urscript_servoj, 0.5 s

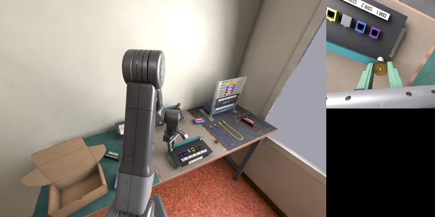R joints 34 40 100 0 40 -62, 378 -296 81, 0 0 -100, -47 88 0, 27. Torso joints 524. Base. Camera -88 -37 731, 75 -33 -57, -40 -92 0
servoj([0.5987, 0.6945, 1.7540, 0.0025, 0.6916, -1.0864])
rq_move(193)
set_torso([0.524])
set_base([0.000, 0.000, 0.0000])

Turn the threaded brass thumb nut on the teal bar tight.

servoj([0.5966, 0.6945, 1.7531, 0.0007, 0.6920, 0.0064])
rq_move(255)
